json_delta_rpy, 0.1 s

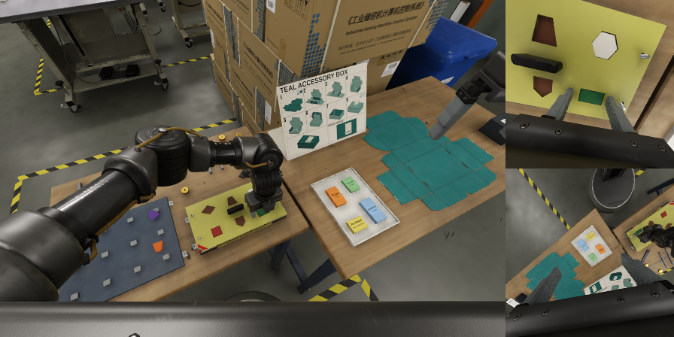R 383 -363 484, 0 0 -100, 0 100 0, 110. L 453 -34 33, 0 0 -100, 41 -91 -1, 60. Base. Head 0 54. Camera 123 0 743, 58 0 -81, 0 -100 0

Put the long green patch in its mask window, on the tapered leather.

{"left": {"position": {"x": -0.5, "y": 1.4, "z": 9.0}, "rotation": {"roll": 0.0, "pitch": 0.0, "yaw": 0.3}}}
